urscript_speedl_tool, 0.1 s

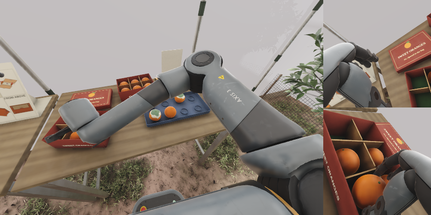R -301 420 261, 0 100 0, -62 0 78, 39, tips 16 8 124, 27 81 125, 6 45 63, -14 43 57. L -484 166 239, 0 100 1, 37 1 -93, 96, tips 17 13 122, 29 -106 123, 6 -107 125, -18 -107 121. Base. Head -12 47. Camera 505, 0 73 68, 100 0 0

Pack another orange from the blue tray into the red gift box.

speedl(in_tool([0.002, 0.002, 0.004, 0.00, 0.00, 0.00]), a=5) # right
rq_move(192) # right
set_thumb([0.000, 0.000, 0.000]) # right
set_index([0.000, 0.000, 0.000]) # right
set_middle([0.000, 0.000, 0.000]) # right
set_ring([0.000, 0.000, 0.000]) # right
speedl(in_tool([0.000, 0.000, 0.000, 0.00, 0.00, 0.00]), a=5) # left
rq_move(0) # left
set_thumb([0.000, 0.000, 0.000]) # left
set_index([0.000, 0.000, 0.000]) # left
set_middle([0.000, 0.000, 0.000]) # left
set_ring([0.000, 0.000, 0.000]) # left
set_base([0.000, 0.000, 0.00])
set_head([0.00, 0.00])
